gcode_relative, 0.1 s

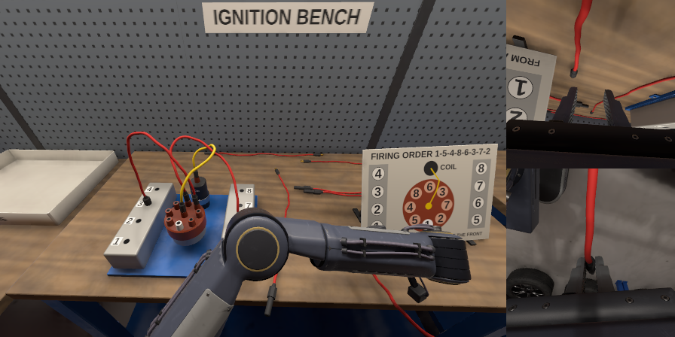R -10 -384 993, -28 -11 -95, 38 -93 0, 13. L 390 -268 938, 62 19 -76, -31 95 -1, 38. Base. Camera 58 -1 1434, 80 1 -60, 1 -100 0

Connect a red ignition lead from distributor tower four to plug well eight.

T1 G91 G1 X-12.7 Y-0.1 Z-0.9 A0.0 B0.1 C-1.0 S0.0
T2 G91 G1 X-3.4 Y-6.6 Z-3.6 A0.1 B-0.8 C-1.2 S37.7
